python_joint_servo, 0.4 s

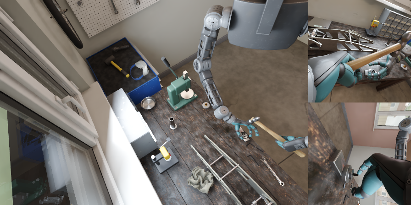R joints 7 12 -41 77 87 -37 -150, 446 77 54, 69 48 -54, -52 85 9, 56, tips 17 19 124, 21 74 126, 4 106 125, -13 107 121. L joints 14 39 -21 86 87 -76 -7, 448 217 163, -55 -50 -67, -80 55 25, 0, tips 11 -59 110, 20 -40 104, 5 -40 69, -9 -36 59. Torso joints 664. Base. Camera 968 -103 1243, -43 -35 -83, -36 91 -20
right.servo_j([0.120, 0.204, -0.708, 1.348, 1.516, -0.647, -2.625])
right.gripper.move(0.056)
right.move_thumb(0.017, 0.019, 0.124)
right.move_index(0.021, 0.074, 0.126)
right.move_middle(0.004, 0.106, 0.125)
right.move_ring(-0.013, 0.107, 0.121)
left.servo_j([0.241, 0.679, -0.370, 1.497, 1.515, -1.319, -0.121])
left.gripper.move(0.000)
left.move_thumb(0.011, -0.059, 0.110)
left.move_index(0.020, -0.040, 0.104)
left.move_middle(0.005, -0.040, 0.069)
left.move_ring(-0.009, -0.036, 0.059)
torso.move(0.664)
base.move(0.000, 0.000, 0.000)

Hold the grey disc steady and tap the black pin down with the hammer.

right.servo_j([0.116, 0.164, -0.685, 1.253, 1.573, -0.657, -2.744])
right.move_index(0.021, 0.073, 0.126)
left.servo_j([0.241, 0.675, -0.365, 1.489, 1.528, -1.322, -0.130])
left.move_thumb(0.015, -0.080, 0.094)
left.move_index(0.017, -0.033, 0.098)
left.move_middle(0.006, -0.040, 0.063)
left.move_ring(-0.010, -0.038, 0.057)
